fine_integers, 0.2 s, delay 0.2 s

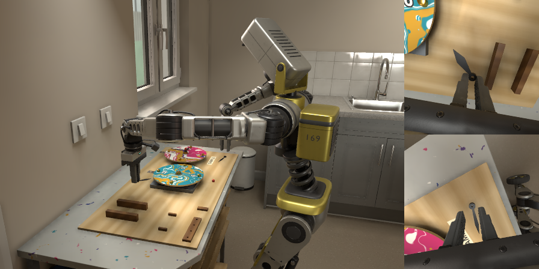R 427 -318 57, -1 0 -100, -100 1 1, 25. L 538 273 102, -1 0 -100, -18 98 1, 13. Base. Camera -228 1180 651, 45 -84 -30, -88 -47 1
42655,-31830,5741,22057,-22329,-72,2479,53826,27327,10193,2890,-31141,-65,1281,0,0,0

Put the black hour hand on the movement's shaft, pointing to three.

42642,-31826,5733,22061,-22329,-77,2479,51268,17597,10885,8840,-29911,108,1,-1,-6,-2
